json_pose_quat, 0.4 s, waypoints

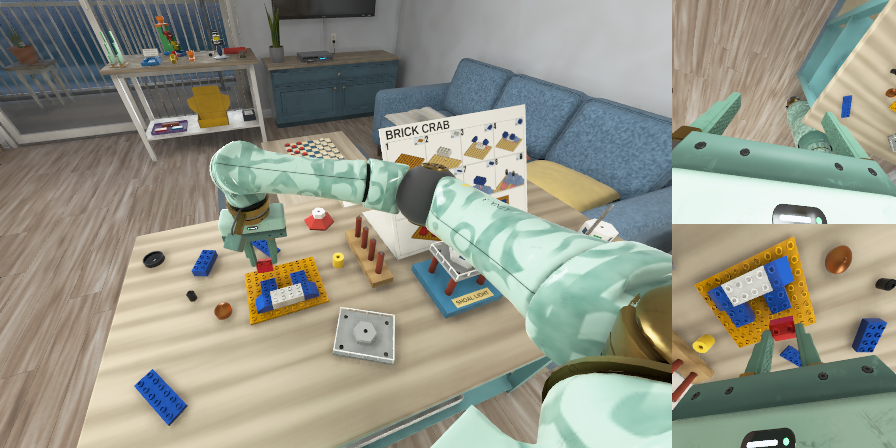R 568 -128 855, 0 0 -100, 38 92 0, 30. L 534 382 1063, 0 0 -100, 0 -100 0, 110. Base. Camera 179 -46 1280, 62 -41 -67, -56 -83 0
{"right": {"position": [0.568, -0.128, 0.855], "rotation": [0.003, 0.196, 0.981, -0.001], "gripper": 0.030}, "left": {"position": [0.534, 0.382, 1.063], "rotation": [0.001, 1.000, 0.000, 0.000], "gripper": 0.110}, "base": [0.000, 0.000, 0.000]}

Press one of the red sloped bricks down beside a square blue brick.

{"right": {"position": [0.569, -0.125, 0.845], "rotation": [0.001, 0.134, 0.991, -0.001], "gripper": 0.000}, "left": {"position": [0.533, 0.382, 1.063]}}
